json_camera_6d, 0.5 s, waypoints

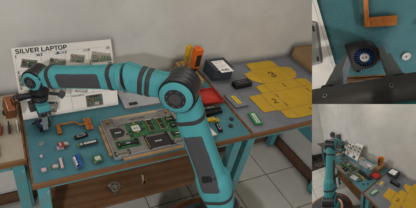R -465 74 1386, -10 78 62, 51 57 -64, 56. Camera 994, 11 -78 -62
{"arm": {"position": [-0.465, 0.074, 1.386], "rotation": [0.852, -0.252, 0.459, 0.514, 0.572, -0.639], "gripper": 0.056}}

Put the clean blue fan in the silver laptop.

{"arm": {"position": [-0.330, 0.059, 1.371], "rotation": [0.408, -0.526, 0.747, 0.907, 0.331, -0.262], "gripper": 0.042}}
